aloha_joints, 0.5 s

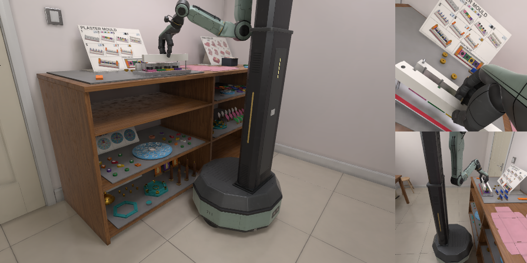R joints -53 -8 121 -31 -91 50, 394 256 1002, 0 -1 -100, 100 -7 0, 15, tips 20 39 148, 31 73 150, 8 73 150, -14 51 67. Torso joints 826. Base. Camera -679 1173 1045, 62 -70 -35, -74 -67 2
[-0.918, -0.133, 2.107, -0.535, -1.584, 0.868, 0.13, 0.020, 0.039, 0.148, 0.031, 0.073, 0.150, 0.008, 0.073, 0.150, -0.014, 0.051, 0.067, 0.826, 0.000, 0.000, 0.000]

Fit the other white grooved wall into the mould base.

[-0.916, -0.142, 2.091, -0.532, -1.555, 0.884, 0.00, 0.022, 0.064, 0.139, 0.029, 0.061, 0.145, 0.007, 0.061, 0.144, -0.014, 0.050, 0.068, 0.826, 0.000, 0.000, 0.000]
